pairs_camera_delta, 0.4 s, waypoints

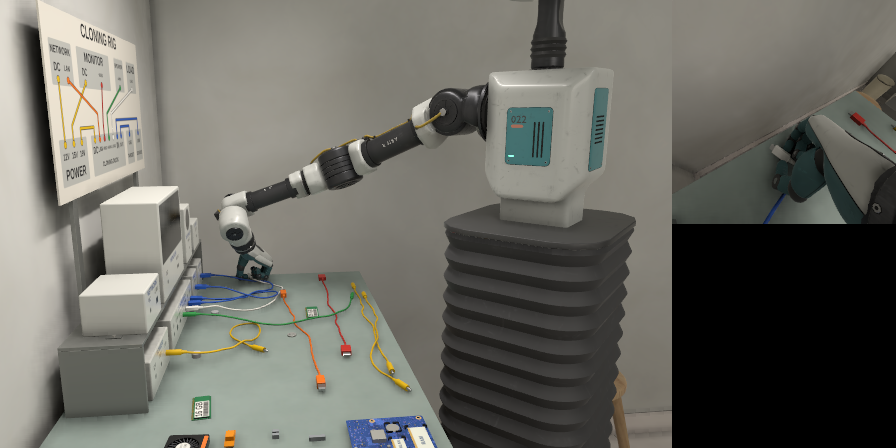R -245 159 1522, -28 87 40, 75 -5 65, 5, tips 17 32 107, 18 61 108, 6 43 74, -10 40 66, -21 39 60. Base. Camera 470, 0 -98 -21

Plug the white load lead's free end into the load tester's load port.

position x=-1 y=+1 z=+0 rotation rx=+0.0 ry=+0.0 rz=+0.1 grip=-5 thumb thumb_x=+1 thumb_y=+5 thumb_z=-3 index index_x=+2 index_y=-8 index_z=-3 middle middle_x=+0 middle_y=+0 middle_z=-3 ring ring_x=+0 ring_y=+0 ring_z=-3 little little_x=+1 little_y=+0 little_z=-3 | base forward=+0 left=+0 turn_left=+0.0
